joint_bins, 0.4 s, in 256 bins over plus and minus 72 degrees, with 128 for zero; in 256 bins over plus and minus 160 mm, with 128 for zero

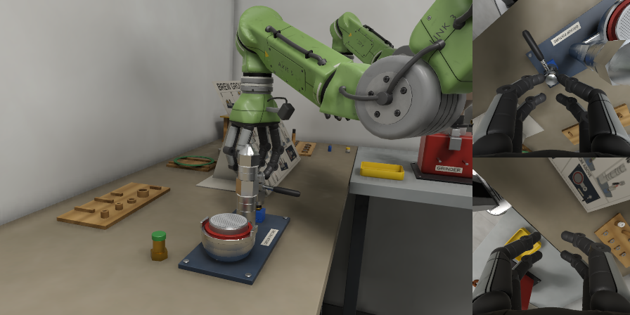R joints 35 -19 75 61 107 163 98, 404 -424 170, 0 0 -100, 90 -43 0, 31, tips 18 -23 146, 18 24 147, -18 24 147, -18 -24 147. L joints -18 -37 63 88 117 151 29, 365 103 103, 0 0 -100, 29 96 0, 18, tips 19 17 146, 18 -18 147, -18 -16 146, -18 16 146. Torso joints 797. Base. Camera -9 682 287, 57 -79 -22, -81 -59 3

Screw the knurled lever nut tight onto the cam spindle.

128 128 128 128 128 128 128 63 128 128 128 128 128 128 128 128 128 128 128 128 125 122 136 123 135 121 88 0 128 106 114 128 159 106 128 158 108 128 98 109 128 128 128 128
